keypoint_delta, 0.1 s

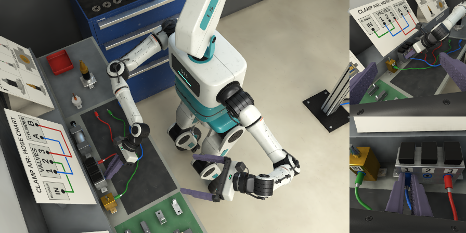R -321 1413 557, -59 66 -48, -47 20 86, 12. L 29 1167 461, -90 32 30, 33 5 94, 128. Base. Camera 1463, -2 86 51, 100 2 0

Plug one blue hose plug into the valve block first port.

R489500496488497509499492489 L498501498499500501499501501 B500500500
